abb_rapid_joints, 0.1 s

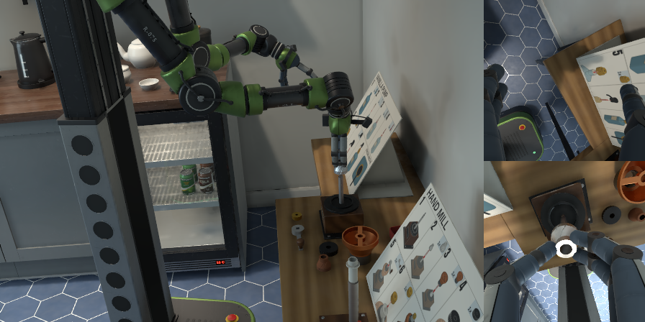R joints -21 22 65 37 -75 106, 564 24 211, -1 -3 -100, -1 -100 3, 15, tips 0 -17 145, 12 15 146, -12 15 147. L joints 64 -1 91 59 -73 79, 393 571 228, 38 18 -91, 88 -37 30, 126, tips 0 75 145, 12 -74 147, -12 -74 147. Torso joints 843. Base. Camera 669 -1432 974, -23 86 -45, 97 20 -10
T_ROB_R: MoveAbsJ [-20.5,21.9,65.4,36.7,-75.0,105.5], vmax, fine, tool0;
T_ROB_R: g_MoveTo 14.6;
T_ROB_R: Set_thumb [0.0,-16.5,145.0];
T_ROB_R: Set_index [11.5,14.8,146.0];
T_ROB_R: Set_middle [-11.5,15.5,146.5];
T_ROB_L: MoveAbsJ [63.9,-1.3,90.9,58.6,-72.8,79.2], vmax, fine, tool0;
T_ROB_L: g_MoveTo 126.1;
T_ROB_L: Set_thumb [0.0,75.2,145.4];
T_ROB_L: Set_index [11.5,-74.1,146.5];
T_ROB_L: Set_middle [-11.5,-74.1,146.5];
Set_torso [843.5];
Set_base [0.0,0.0,0.0];

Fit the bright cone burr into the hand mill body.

T_ROB_R: MoveAbsJ [-20.5,23.7,55.7,38.3,-68.7,100.4], vmax, fine, tool0;
T_ROB_R: g_MoveTo 0.1;
T_ROB_R: Set_thumb [0.0,-8.2,142.4];
T_ROB_R: Set_index [11.5,8.1,143.4];
T_ROB_R: Set_middle [-11.5,6.5,143.5];
Set_base [0.1,0.0,0.0];
